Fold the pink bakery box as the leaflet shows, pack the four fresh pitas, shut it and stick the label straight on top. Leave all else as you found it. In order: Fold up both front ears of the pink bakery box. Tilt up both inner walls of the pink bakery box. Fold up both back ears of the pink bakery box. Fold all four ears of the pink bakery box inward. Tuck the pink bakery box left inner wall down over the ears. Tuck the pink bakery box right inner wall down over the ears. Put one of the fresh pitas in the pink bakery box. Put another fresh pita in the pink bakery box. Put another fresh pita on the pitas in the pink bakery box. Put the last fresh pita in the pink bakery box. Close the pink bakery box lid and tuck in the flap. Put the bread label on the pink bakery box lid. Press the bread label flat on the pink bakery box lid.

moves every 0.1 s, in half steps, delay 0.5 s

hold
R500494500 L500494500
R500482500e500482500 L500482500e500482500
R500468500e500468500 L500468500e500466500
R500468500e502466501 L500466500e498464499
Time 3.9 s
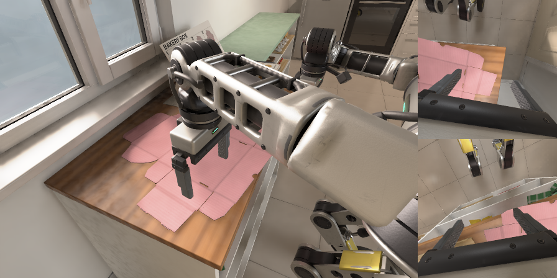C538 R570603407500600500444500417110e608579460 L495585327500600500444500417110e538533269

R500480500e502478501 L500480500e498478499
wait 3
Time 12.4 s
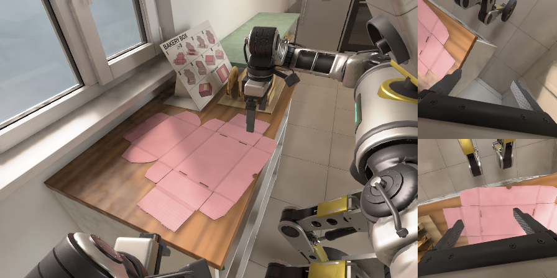C538 R530597390500600500458500409110e559573448 L477602282507596527493528404110e533558227

L516512573499520502500e453518534
L518508570498520503500e454510536
L518504566495520504500e455500537
L518502558493520507500e459490535
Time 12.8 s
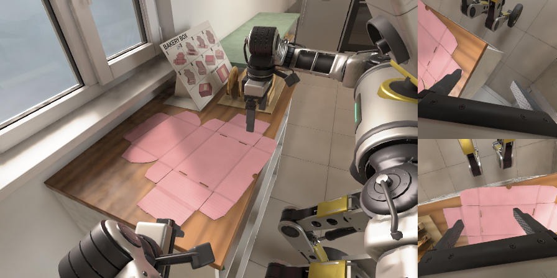C538 R530596390500600500458500409110e559573448 L480611295514593533487535407110e526569230

L517500553492520509500e461482536
L516498544492518509500e465482537
Re500500500 L513496538489516509500e468478536
Re500502500 L510498531488516511500e472472534
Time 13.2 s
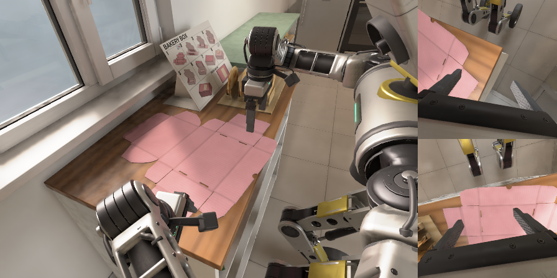C538 R530596390500600500458500409110e559573448 L483614311518594530473534410110e516573237

L508496524488514511500e477472530
L507494519489512512500e482472527
L504496515489510512500e485470526
L502496511488508511500e488468521
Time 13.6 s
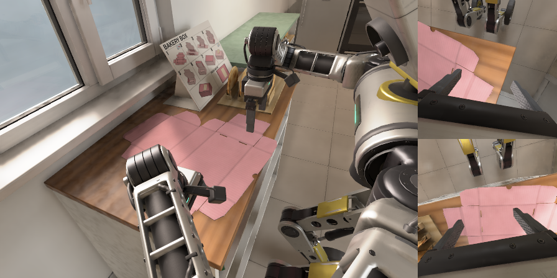C538 R530596390500600500458500409110e559573448 L487614322517596522459527413110e507570245

L501496506489508509500e491472520
L501496503492506509500
L499496502493504507500e496480509
L499496502494504506500
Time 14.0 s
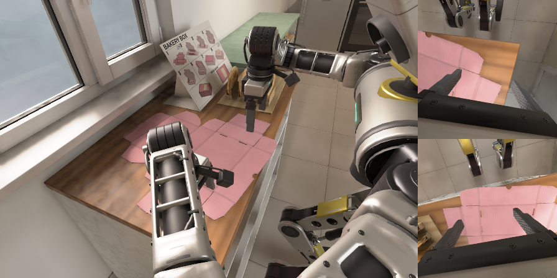C538 R530596390500600500458500409110e559573448 L489613328510599511448515416110e502564252

hold
L499500502499500502500
hold
hold
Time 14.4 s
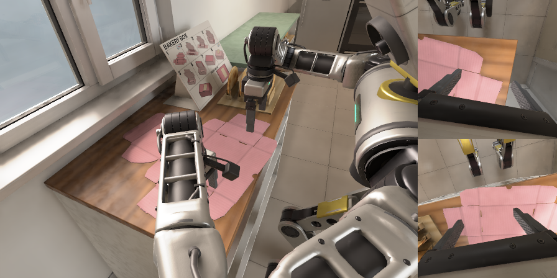C538 R530596390500600500458500409110e559573448 L489612330503600503443504418110e500558257

R504504505500500500465e507496507 L500502500500500500465
R526522532500506500500e544486539 L501514498e501496498
R552542559500510500460e587478568 L501528498500500500460
R563552574500512500465e610472572 L502534501500500500466
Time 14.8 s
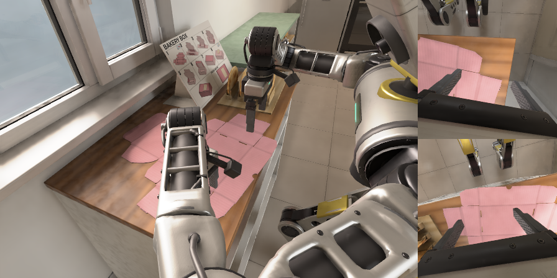C538 R530596390500600500458500409110e559573448 L489612330500600500441500419110e499556258

R563554574500512500460e619476563 L502538501500500500460
R561558570498514499468e617500548 L502536501500502500468e497508501
R555566561498514499474e607522534 L502536501500502500484e496516502
R535584541500512500500 L502536501e496516507
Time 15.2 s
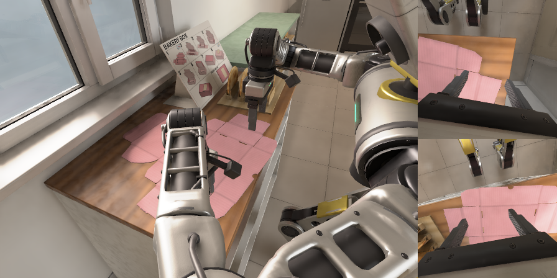C538 R532598393500600500456500410076e562572452 L488613330500600500441500419075e499556258

R515596517500512500500 L501538503
R505582503 L501542503
R500558500 L502542501
R498530499 L500528500
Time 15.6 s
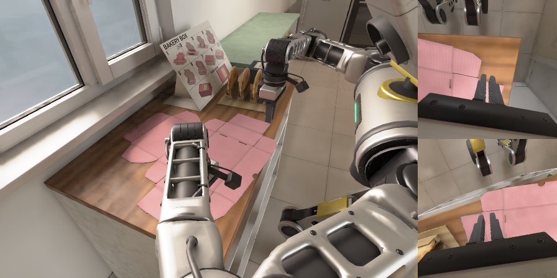C538 R545610409500600500448500415006e587569466 L489621330500600500441500419007e499558259

hold
hold
R493506488 L509506508
R488502478 L518502517
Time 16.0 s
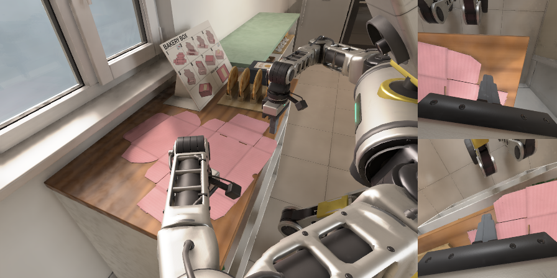C538 R550629414500600499441500419000e598576468 L489629331500600500441500420000e498561260

R488498478 L518498517
R492494490 L510494507501498498500
R483490503499492502500 L510492500501492498500
R471488511499486502500 L515490496503488499500
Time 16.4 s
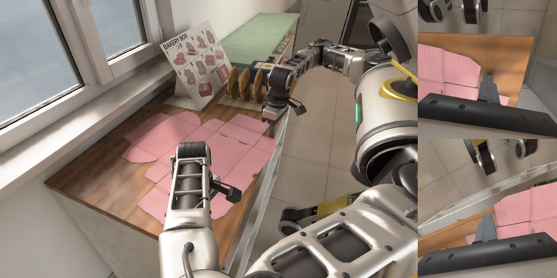C538 R550631414500600500441500419000e598577468 L489631330500600500441500420000e497562260

R463492516499484502500 L518492495503484499500
R460494516499482502500 L518494495501484498500
R460496516498482503500 L518496498501484498500
R462494513498484503500 L518498498501484498500
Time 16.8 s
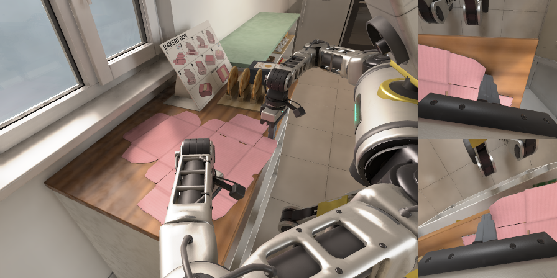C538 R549631412501600500441501419000e594578467 L491631332500600499441499419000e497562262

R473484504499488502500 L512498501503490499500
R486472493 L504500501
R490460483e484480499
R488452475e475476495 L502498504
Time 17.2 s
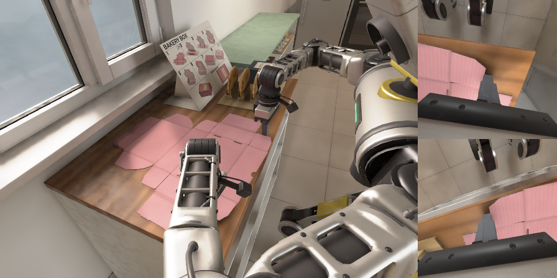C538 R542630415501600501450501413000e592577467 L494630330500600499451499413000e498562260

R484454467
R481460460
R478470454
R476480450496500502500
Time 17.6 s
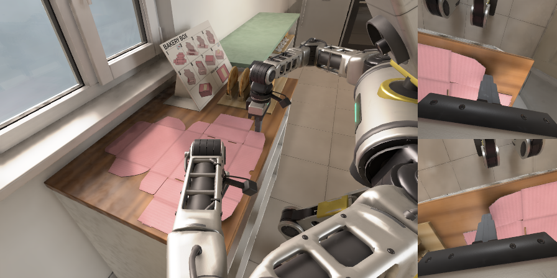C538 R537627418501600501457501410000e590576466 L496629329499600499457499410000e498562259

R476502453493500503500
R479518457492500504500
R476528450486500507500
R472532442482500509500
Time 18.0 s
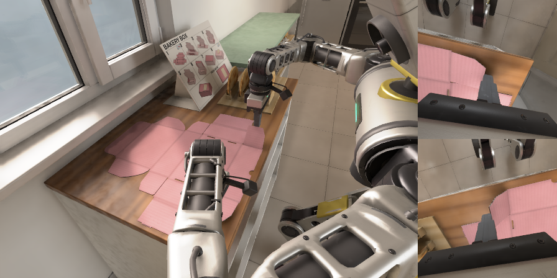C538 R535617412501600501457501410000e583572464 L496629329499600499457499410000e498562259

R475544444482500509500
R478554454486500507500
R486548471489500505500 L501500503
R493536486 L502498504
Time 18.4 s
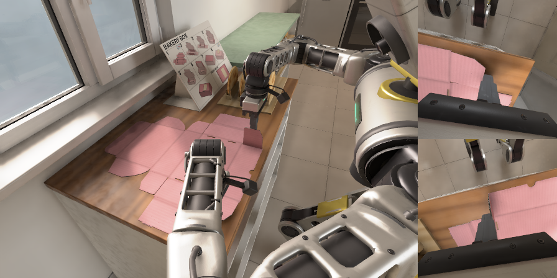C538 R530617402499600498457498410000e574573460 L496629330500600500457500410000e498562259

R498518496498500503500 L503488507
R499516497e503502502 L505476511
L508464517
L512456525
